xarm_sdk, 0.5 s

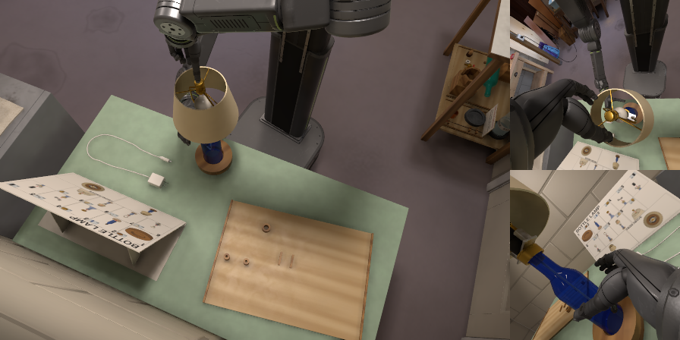R 416 -60 132, 23 97 -3, 97 -23 0, 81, tips 13 -9 104, 18 87 105, 3 87 105, -11 88 102, -24 87 86. L 420 -19 468, 21 23 -95, 62 71 32, 61, tips 12 -2 105, 19 -78 107, 5 -74 107, -9 -33 73, -17 -31 61. Base. Camera 789 371 1126, -33 -20 -92, -56 83 2
right.set_servo_cartesian([416.2, -59.9, 132.5, -179.9, -88.1, 76.4])
right.set_gripper_position(850)
right.move_thumb(12.7, -8.7, 103.5)
right.move_index(18.2, 86.9, 104.6)
right.move_middle(3.0, 87.3, 105.0)
right.move_ring(-10.6, 87.8, 102.1)
right.move_little(-23.9, 86.9, 86.3)
left.set_servo_cartesian([420.4, -19.2, 467.6, 161.6, 0.4, 138.7])
left.set_gripper_position(646)
left.move_thumb(12.2, -2.3, 105.5)
left.move_index(19.1, -77.8, 106.5)
left.move_middle(4.8, -74.3, 106.6)
left.move_ring(-8.5, -32.7, 73.1)
left.move_little(-16.9, -30.7, 60.9)
base.move(0.0, 0.0, 0.0)

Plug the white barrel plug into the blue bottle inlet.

right.set_servo_cartesian([416.2, -59.7, 132.4, -179.8, -88.1, 76.3])
right.move_thumb(12.7, -9.1, 103.6)
right.move_index(18.1, 86.9, 104.5)
right.move_middle(3.1, 87.5, 104.9)
right.move_ring(-10.5, 88.0, 102.1)
right.move_little(-23.8, 87.3, 86.2)
left.set_gripper_position(850)
left.move_thumb(12.4, 10.7, 103.1)
left.move_index(17.8, -89.1, 103.7)
left.move_middle(3.3, -89.0, 104.8)
left.move_ring(-10.3, -90.1, 102.2)
left.move_little(-23.6, -88.2, 85.7)
